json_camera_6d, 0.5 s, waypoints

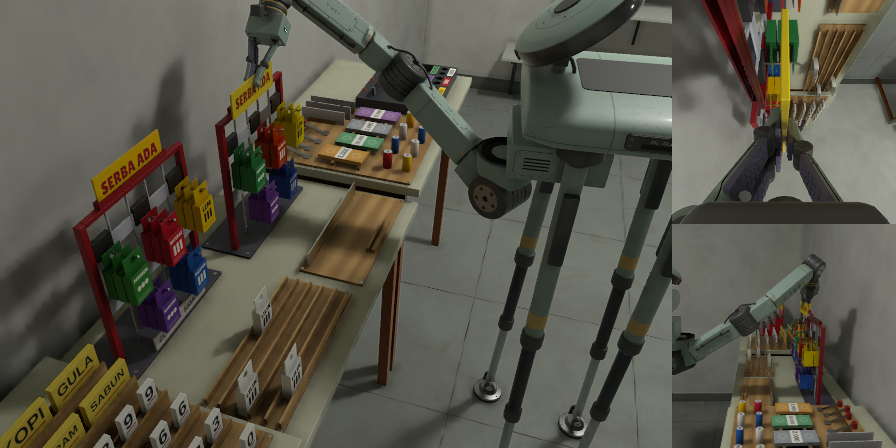R -181 -321 1352, -24 96 -12, 94 20 -28, 3. Base. Camera 1729, 0 -81 -59
{"arm": {"position": [-0.181, -0.321, 1.352], "rotation": [0.245, 0.175, 0.954, 0.939, 0.202, -0.278], "gripper": 0.003}, "base": [0.000, 0.000, 0.000]}

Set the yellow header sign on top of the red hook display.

{"arm": {"position": [-0.180, -0.322, 1.351], "rotation": [0.244, 0.176, 0.954, 0.939, 0.203, -0.278], "gripper": 0.001}, "base": [0.031, -0.071, -0.001]}
